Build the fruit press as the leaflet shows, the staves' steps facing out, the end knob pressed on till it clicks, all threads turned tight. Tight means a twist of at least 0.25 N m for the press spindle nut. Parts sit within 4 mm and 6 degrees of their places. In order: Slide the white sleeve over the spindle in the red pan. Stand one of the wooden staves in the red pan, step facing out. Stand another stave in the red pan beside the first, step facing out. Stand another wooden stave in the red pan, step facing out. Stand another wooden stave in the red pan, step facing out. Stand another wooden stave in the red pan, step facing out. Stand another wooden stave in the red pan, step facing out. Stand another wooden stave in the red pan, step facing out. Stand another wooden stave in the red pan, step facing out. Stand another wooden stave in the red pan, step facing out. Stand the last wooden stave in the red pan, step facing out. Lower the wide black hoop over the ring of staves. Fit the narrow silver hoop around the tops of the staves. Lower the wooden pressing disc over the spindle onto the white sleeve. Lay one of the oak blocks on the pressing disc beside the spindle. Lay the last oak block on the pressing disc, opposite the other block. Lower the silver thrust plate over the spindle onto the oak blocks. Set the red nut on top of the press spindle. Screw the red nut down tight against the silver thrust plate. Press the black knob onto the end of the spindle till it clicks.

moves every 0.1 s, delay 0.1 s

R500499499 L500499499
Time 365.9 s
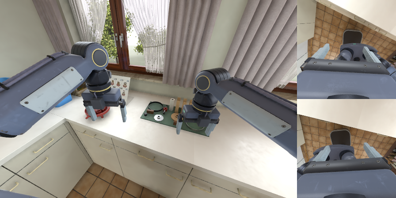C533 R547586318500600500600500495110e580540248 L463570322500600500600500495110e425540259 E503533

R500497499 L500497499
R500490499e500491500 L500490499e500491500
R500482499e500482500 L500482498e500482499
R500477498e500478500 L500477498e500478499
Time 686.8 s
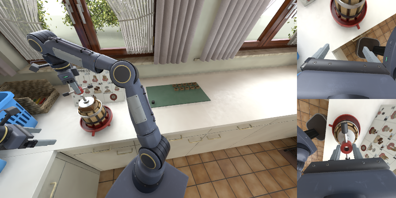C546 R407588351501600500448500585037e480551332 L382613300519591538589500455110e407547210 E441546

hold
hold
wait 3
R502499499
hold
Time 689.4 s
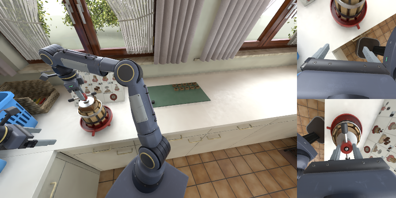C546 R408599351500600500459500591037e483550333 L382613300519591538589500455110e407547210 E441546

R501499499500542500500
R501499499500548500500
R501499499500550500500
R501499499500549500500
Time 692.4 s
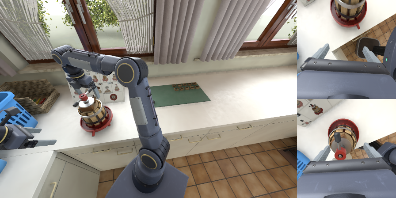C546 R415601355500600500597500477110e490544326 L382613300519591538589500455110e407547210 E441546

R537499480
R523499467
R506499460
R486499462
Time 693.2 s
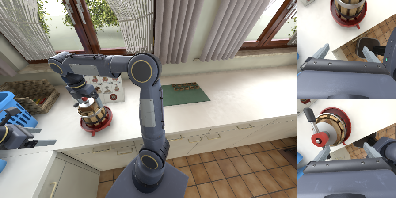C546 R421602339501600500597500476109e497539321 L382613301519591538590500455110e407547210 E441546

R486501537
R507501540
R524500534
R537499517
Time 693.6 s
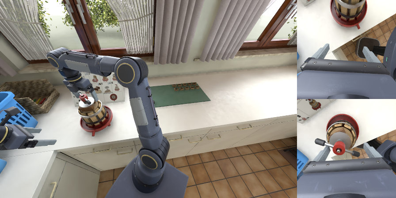C546 R415602352501600500597499477110e489544325 L382613300519591538590500455110e407547210 E441546

R541500500
R535500480
R524499467
R505499459
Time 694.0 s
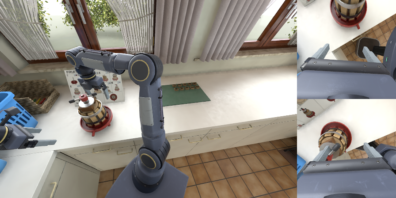C546 R429602353500600500597500477110e501539322 L382613300519591538589500455110e407547210 E441546

R487500461
R471500473e478506507
R462500489
R463500509
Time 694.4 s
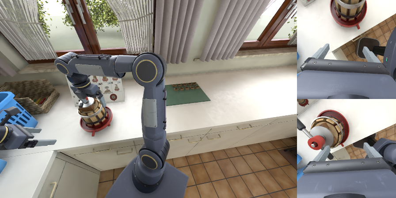C546 R425602339500600501597500476110e501539320 L382613301519591538589500455110e407547210 E441546

R470500524
R487501536
R506501539
R525500532
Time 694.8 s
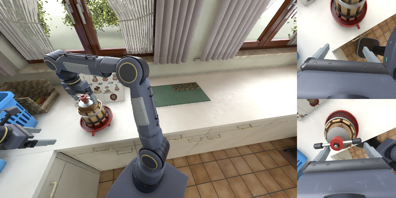C546 R414603348501600500597499477110e489543325 L382613301519591538590500455110e407547210 E441546

R536499519
R540499499
R537500481
R524499466
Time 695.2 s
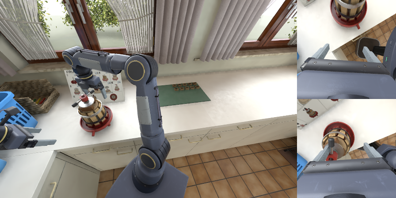C546 R426603356500600500597500477110e498541324 L382613300519591538589500455110e408547209 E441546

R506499459
R485500463
R470500471
R462501489
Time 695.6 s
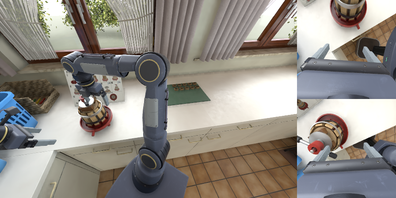C546 R429603342500600501597500476110e504538320 L382613301519591538589500455110e407547210 E441546

R463500508
R472501526
R486501537
R507501539
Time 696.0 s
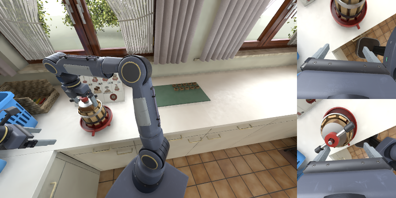C546 R414603344500600500597499477110e490542324 L382613301519591538590500455110e407547210 E441546

R524500533
R537499518
R541499499
R536500480
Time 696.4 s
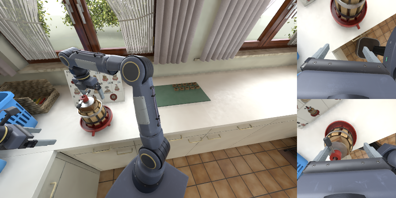C546 R422604356500600500597500477110e494543326 L382613300519591538589500455110e407547209 E441546

R524500466
R504499459
R487499462
R481500473e487503505
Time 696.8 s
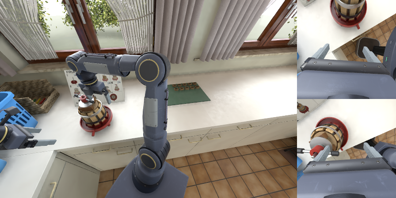C546 R431604345500600501597500476110e505538320 L382613300519591538589500455110e407547210 E441546

R484498486
R491489495
R496480498
R489480506
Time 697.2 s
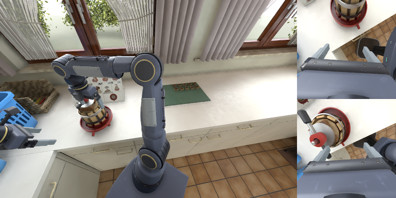C546 R425603338501600500597500476110e501539321 L382613300519591538589500455110e407547210 E441546

R478488516
R471496523
R471500523
R477505519
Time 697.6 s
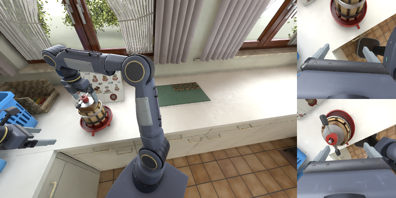C546 R416597344500600500597500477110e492542324 L382613301519591538590500455110e407547210 E441546

R483509514501500500465
R491513508
R496514503
R499509500
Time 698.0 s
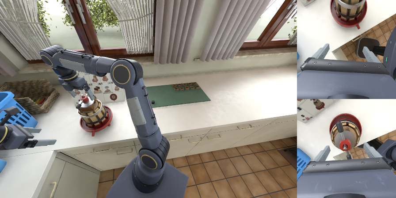C546 R408601351501600500597499477110e483546327 L382613300519591538590500455110e407547210 E441546

hold
R501499499
hold
hold
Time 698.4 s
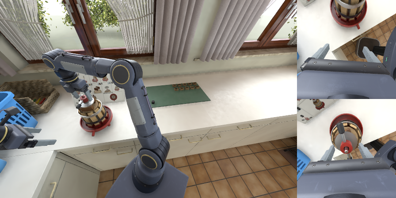C546 R408603351500600500597500477075e483547327 L382613300519591538589500455110e407547210 E441546

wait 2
R501499500500500500460
R501499500500500500460
R501499500500500500460
hold
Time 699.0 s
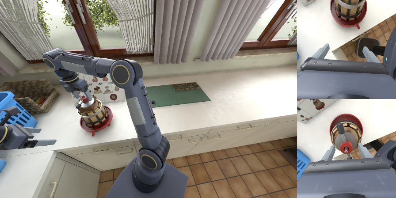C546 R408603351501600500597500477075e483547328 L382613300519591538589500455110e407547210 E441546

hold
R501500499500500501460
R501499499500500501460
R501499498500500500463
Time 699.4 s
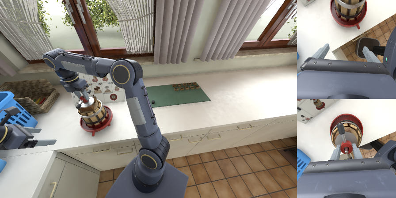C546 R408603351500600500597500477037e483547328 L382613300519591538589500455110e407547210 E441546

hold
hold
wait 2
R501499499500507500500
R501499499500516500500
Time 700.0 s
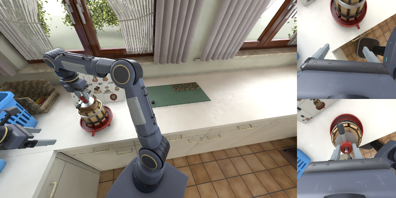C546 R408603351500600500597500477037e483547327 L382613300519591538589500455110e407547210 E441546

R501499499500529500500
R501499499500540500500
R501499499500548500500
R501499499500551500500
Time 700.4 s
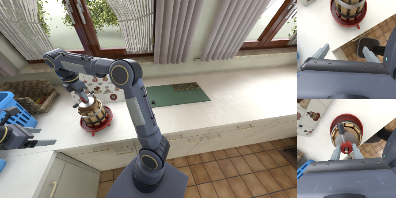C546 R408603351500600500581500441037e482546326 L382613300519591538589500455110e407547210 E441546

R501499499500552500500e497499497
R501499499500553500500
R501499499500549500500
R501499499500546500500
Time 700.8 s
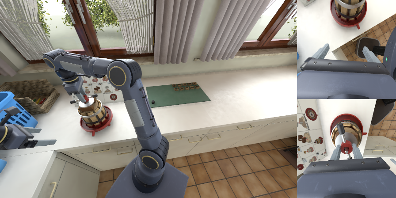C546 R408603351500600500517500402037e482545324 L382613300519591538589500455110e407547210 E441546

R500500499500534500500e489495481
R501500499500524500500e483493469
R501499500500515500500e484495473
R501499500500508500500
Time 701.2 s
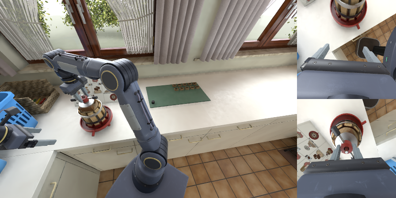C546 R408603351500600500469500405038e478542316 L382613300519591538589500455110e407547210 E441546

hold
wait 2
R501499500500502500517
hold
hold
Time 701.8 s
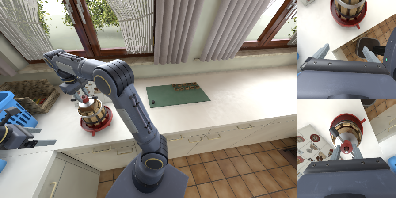C546 R408604351500600500463500407037e476542313 L382613300519591538589500455110e407547210 E441546

hold
hold
hold
hold
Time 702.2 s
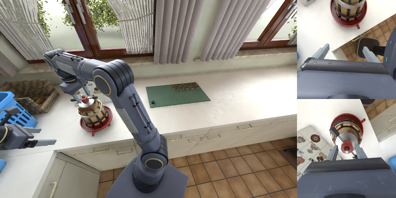C546 R408603352500600500462500407054e476542313 L382613300519591538589500455110e407547210 E441546

hold
R501491499
R502483499501499500496
R504482499501498500500
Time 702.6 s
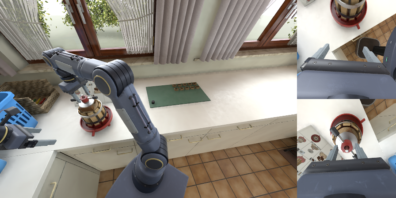C546 R408601351500600500462500407054e476542312 L382613300519591538589500455110e407547210 E441546

R508484501500496500500
R520487508500492500500
R534490516500488500500
R548497526500488500500
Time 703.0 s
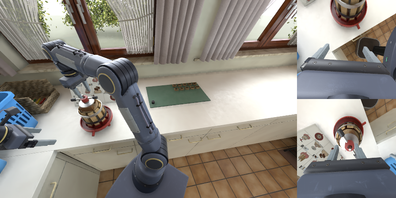C546 R414595354500600501471501404050e480541313 L382613300519591538589500455110e408547210 E441546

R553505533500490500500
R554514538500492500500
R550521539500495500500
R549528539500497499500
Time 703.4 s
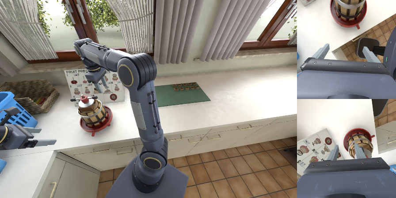C546 R435599368500600500484500401050e493538316 L382613300519591538589500455110e407547210 E441546

R548532537500498500500
R547535533500498500500
R548536530
R548536526
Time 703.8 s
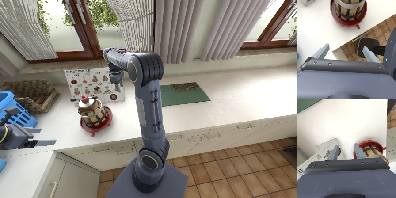C546 R455613384500600500488500401050e499539320 L382613300519591538589500455110e407547210 E441546

R550536523501499500500
R553536519
R555535516
R558534511500500500500
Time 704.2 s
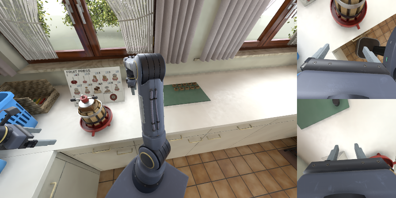C546 R477629394500600500489500401050e502541325 L382613300519591538589500455110e407547210 E441546

R559532507
R558527503
R554523500
R541518498
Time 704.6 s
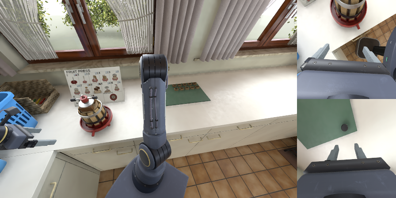C546 R502643397500600500489500401050e505543329 L382613300519591538589500455110e407547210 E441546

R526513497
R513511497
R504510498
R501506498
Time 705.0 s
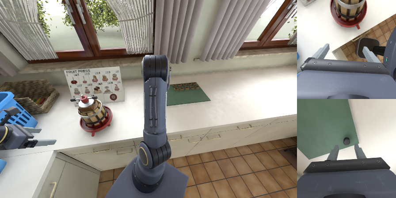C546 R511649396500600500489500401050e507545332 L382613300519591538589500455110e407547210 E441546

hold
R500499499
hold
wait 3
R499498498
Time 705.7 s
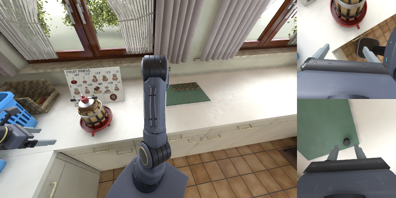C546 R511650396500600500489500401050e507546333 L382613300519591538589500455110e407547210 E441546

hold
hold
hold
R500506499
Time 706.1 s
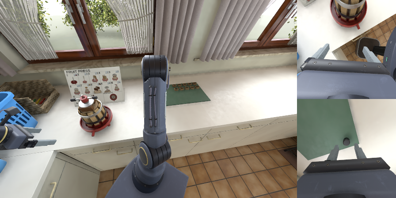C546 R511650396500600500489500401050e507545333 L382613300519591538589500455110e407547210 E441546

R500513498
R500521498
R500524498
R500521498
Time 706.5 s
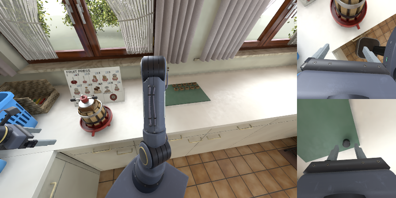C546 R511655396500600500489500401050e506547335 L382613300519591538589500455110e407547210 E441546

R500513499
R501505499
hold
R500499498
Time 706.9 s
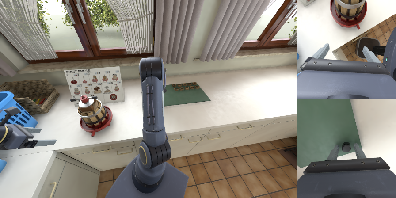C546 R511662396500600500489500401050e505550339 L382613300519591538589500455110e407547210 E441546

R500499498500500500460
R500499499500499500460
R501499499500500500460
hold
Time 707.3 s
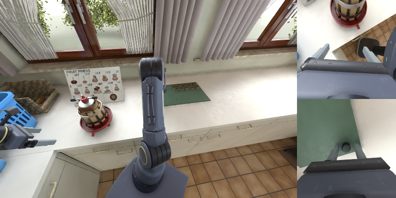C546 R511662396500600500489500401050e505550339 L382613300519591538589500455110e407547210 E441546

hold
R500499499501500500461
hold
hold
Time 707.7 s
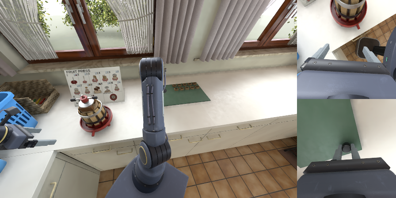C546 R511662396500600500489500401027e505550339 L382613300519591538589500455110e407547210 E441546

hold
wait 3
R500491498
R499481499
R490467500500499500500
